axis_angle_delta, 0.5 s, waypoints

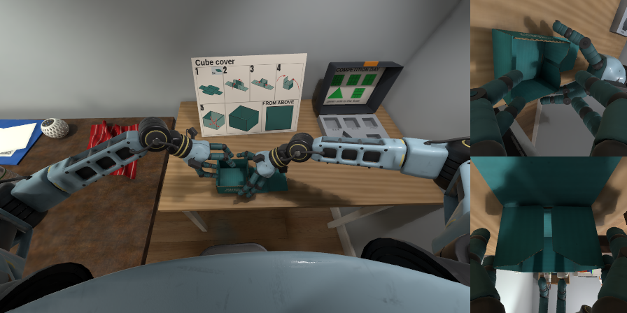R 385 -53 50, 3 67 -74, -100 4 0, 112, tips 19 -72 127, 19 72 128, -19 72 128, -19 -72 127. L 388 18 119, -2 -67 -74, 13 -74 66, 58, tips 19 37 131, 19 -37 131, -19 -37 131, -19 37 131. Base. Head -4 58. Camera 122 -5 597, 53 -4 -85, -7 -100 0

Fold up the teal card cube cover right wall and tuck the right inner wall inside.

right position: -0.1 -0.8 0.5; rotation: -0.98 0.20 -0.02 0.3; gripper: 11.1; thumb: 0.0 -0.6 -0.3; index: 0.0 0.7 -0.4; middle: 0.0 0.6 -0.4; ring: 0.0 -0.7 -0.4
left position: 0.2 2.1 0.2; rotation: 0.24 0.61 0.76 24.3; gripper: 7.9; thumb: 0.0 1.1 0.0; index: 0.0 -1.2 0.0; middle: 0.0 -1.2 0.0; ring: 0.0 1.1 0.0
base: 0.0 0.0 0.0
head: 0.0 -0.1
